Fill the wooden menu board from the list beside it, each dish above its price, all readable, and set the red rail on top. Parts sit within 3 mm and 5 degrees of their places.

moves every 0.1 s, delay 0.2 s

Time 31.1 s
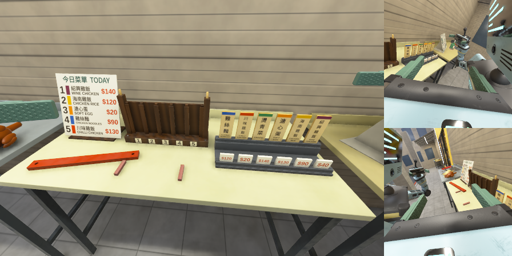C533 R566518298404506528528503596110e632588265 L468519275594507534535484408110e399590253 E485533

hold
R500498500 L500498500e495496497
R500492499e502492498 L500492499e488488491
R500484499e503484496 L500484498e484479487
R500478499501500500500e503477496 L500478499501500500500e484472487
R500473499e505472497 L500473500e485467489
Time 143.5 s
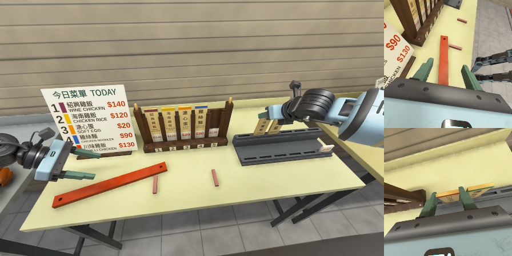C544 R579601370491572569599500513051e634550274 L423612315577561517521500402068e361560233 E493544

R500494500 L506500501499497502500
R499485499 L512501502499494504500
R499471495 L517502503498492507500
R497462489 L519502503498490508500
R488459481e503485495 L517500503499492506500
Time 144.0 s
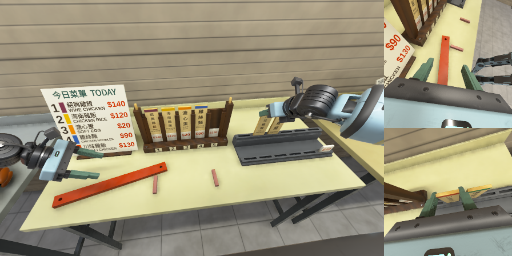C544 R579596370491572569599500513051e635550273 L427612316574565520527500404068e361560233 E493544

R476463476 L510500501499495503500
R463468482 L503500501
R454472491
R450475496e474484531 L500501501
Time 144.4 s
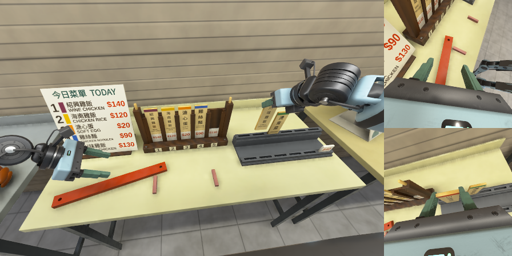C544 R572579361492572569599500512051e636544272 L433612316566570526536500407068e361559235 E493544

R449475497e469480532
R449474497
R450475498
R452475502500501501500
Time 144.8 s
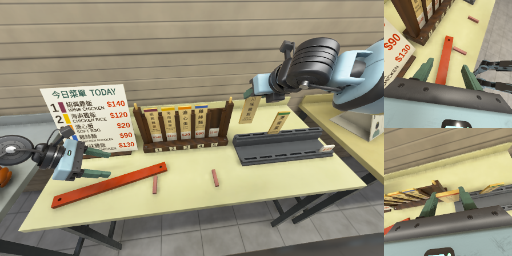C544 R551568359492572569599499512051e626537283 L433612316566570526536500407068e361558235 E493544

R455479508
R466485520
R478493530e471494515
R489503529e482498509
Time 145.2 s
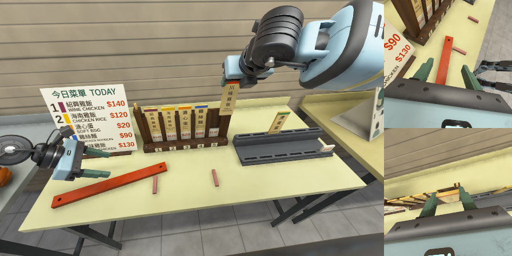C544 R531558360492572569599500511051e610530295 L433612316566570526536500407068e361558235 E493544

R496510523e490504506
R500512513
R500508505
hold
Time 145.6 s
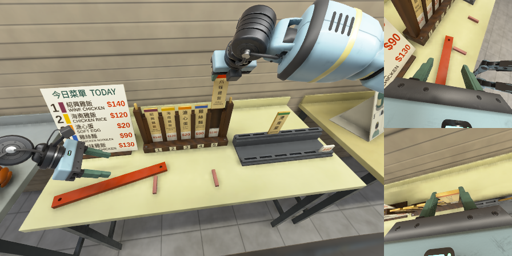C544 R526560372492572569599500511051e601530300 L433612316566570526536500407068e361559235 E493544

hold
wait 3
R500503501
R500506502
R500508502
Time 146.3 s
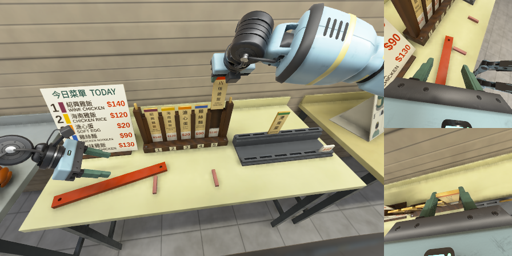C544 R526562372492572569599500512051e601531300 L433612316566570526536500407068e361559235 E493544

R500507502
R500507501
R500509501
R500514500
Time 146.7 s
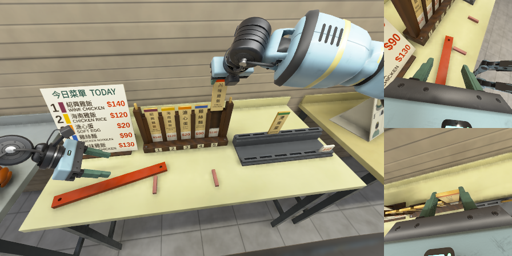C544 R526564373492572569599500512051e601533300 L433612316566570526536500407068e361559235 E493544

R500520499500499499500
R500527499
R500534500
R500536500e500516502
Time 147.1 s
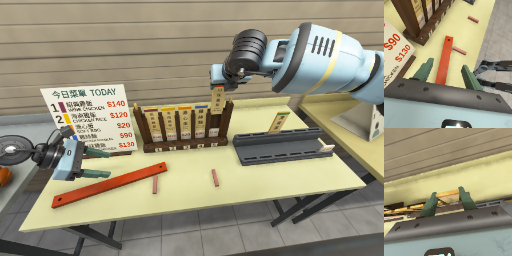C544 R526570373492572569599500512051e601536301 L433612316566570526536500407068e361559235 E493544

R500535500e501514501
R500527500e500511501
R500519500
R500512500
